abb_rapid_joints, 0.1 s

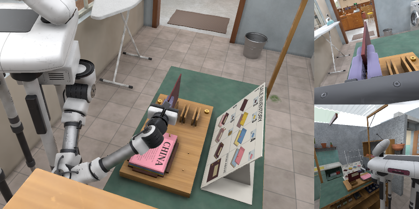R joints 103 60 -73 125 -37 59 -55, 608 -74 203, 40 92 1, 92 -40 0, 5. Torso joints 583. Camera 439 -935 916, 10 75 -65, 99 -9 6
MoveAbsJ [102.8,59.7,-72.7,125.1,-37.4,59.1,-54.8], vmax, fine, tool0;
g_MoveTo 4.7;
Set_torso [583.2];

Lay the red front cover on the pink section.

MoveAbsJ [105.6,59.6,-69.0,120.8,-33.3,66.5,-55.7], vmax, fine, tool0;
g_MoveTo 0.0;
